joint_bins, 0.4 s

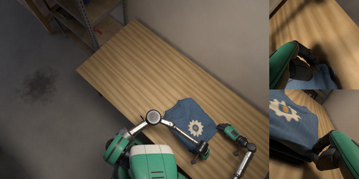R joints 74 61 -48 68 124 -78 -70, 599 -333 859, 8 32 -95, 35 88 32, 0, tips 14 47 120, 19 60 126, 4 61 126, -12 53 122, -28 56 109. L joints 109 -14 -87 78 91 -69 -1, 366 -263 864, 5 23 -97, 4 97 23, 0, tips 18 -44 122, 22 -58 126, 5 -56 126, -12 -49 122, -27 -52 109. Torso joints 141. Base. Camera 178 140 2077, 26 17 -95, 56 -83 0

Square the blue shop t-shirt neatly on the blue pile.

129 128 129 127 129 125 127 26 125 97 142 129 145 134 128 137 132 128 134 128 128 134 128 129 126 129 126 128 127 128 39 124 159 141 129 110 134 127 116 132 128 121 128 128 121 128 128 128 128 128
